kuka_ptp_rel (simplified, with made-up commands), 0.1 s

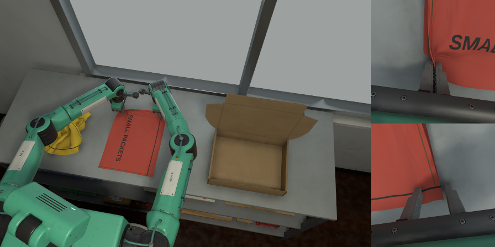R joints 78 7 -99 38 93 -76 -58, 767 -102 20, -5 1 -100, 100 0 -5, 39. L joints 72 11 -84 47 76 -81 -54, 747 97 14, -3 -1 -100, -100 1 3, 2. Torso joints 711. Base. Camera 5 -367 1457, 45 8 -89, 17 -98 0

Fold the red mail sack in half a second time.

R: PTP_REL {A1 -0.09, A2 -0.12, A3 0.01, A4 -0.27, A5 -0.01, A6 0.05, A7 -0.14}
L: GRIP(1.3)
